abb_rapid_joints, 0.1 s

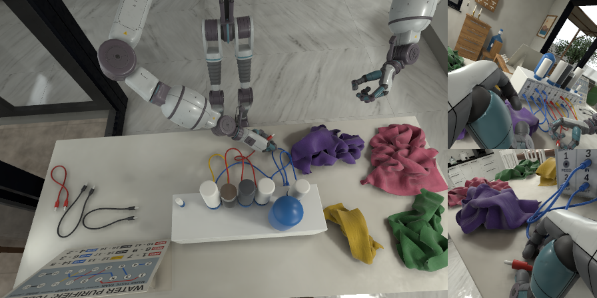R joints 81 26 -118 90 -7 1 135, 560 148 -1, -38 59 -71, 84 54 0, 11, tips 26 36 133, 26 81 135, 8 54 93. L joints 115 94 -146 97 19 45 110, 475 479 188, 8 -90 -43, -98 -1 -18, 11, tips 24 -36 133, 26 -81 135, 9 -55 93. Torso joints 555. Base. Camera 1055 -42 970, -43 -2 -90, 6 100 -5
T_ROB_R: MoveAbsJ [80.8,25.8,-117.9,89.5,-7.5,0.8,134.8], vmax, fine, tool0;
T_ROB_R: g_MoveTo 11.1;
T_ROB_R: Set_thumb [25.7,36.1,132.7];
T_ROB_R: Set_index [26.4,81.0,134.9];
T_ROB_R: Set_middle [8.3,54.3,92.8];
T_ROB_L: MoveAbsJ [115.1,93.5,-146.4,97.0,18.6,44.8,110.0], vmax, fine, tool0;
T_ROB_L: g_MoveTo 11.1;
T_ROB_L: Set_thumb [24.3,-36.1,133.1];
T_ROB_L: Set_index [25.9,-80.5,135.1];
T_ROB_L: Set_middle [8.8,-54.6,93.0];
Set_torso [554.6];
Set_base [0.0,0.0,0.0];

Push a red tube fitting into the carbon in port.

T_ROB_R: MoveAbsJ [80.3,25.8,-117.6,89.1,-7.6,0.8,134.6], vmax, fine, tool0;
T_ROB_R: g_MoveTo 7.1;
T_ROB_R: Set_thumb [23.7,40.1,133.7];
T_ROB_R: Set_index [26.4,77.0,135.9];
T_ROB_R: Set_middle [8.3,54.4,93.0];
T_ROB_L: MoveAbsJ [115.2,93.5,-146.3,97.0,18.5,44.9,110.1], vmax, fine, tool0;
T_ROB_L: g_MoveTo 11.3;
T_ROB_L: Set_thumb [24.3,-36.0,133.1];
T_ROB_L: Set_index [25.5,-80.4,135.1];
T_ROB_L: Set_middle [8.8,-54.6,93.1];
Set_base [0.0,-0.1,0.0];
